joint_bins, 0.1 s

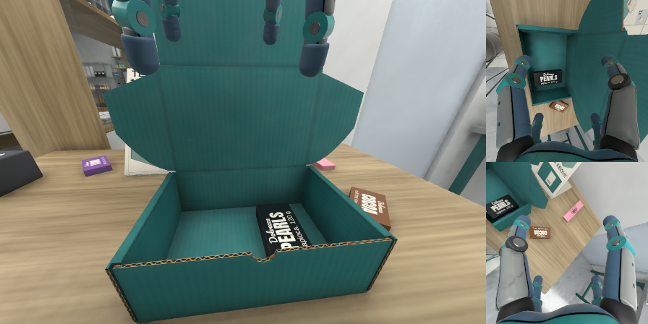R joints 15 87 43 144 -77 93 -40, 317 -337 324, 66 18 -73, 20 -98 -5, 126, tips 0 -73 123, 72 0 123, 0 72 123, -72 0 123. L joints 114 28 -68 116 -85 97 162, 328 -5 248, 36 3 -93, 60 76 26, 126, tips 0 70 123, 70 0 123, 0 -70 123, -70 0 123. Torso joints 366. Base. Head -4 24. Camera 170 -7 211, 91 -7 -41, -7 -100 0

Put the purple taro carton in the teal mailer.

128 129 128 128 128 128 128 255 128 128 128 128 128 128 128 128 128 128 128 128 128 128 128 128 128 128 128 254 128 128 128 128 128 128 128 128 128 128 128 128 128 128 128 128 128 128
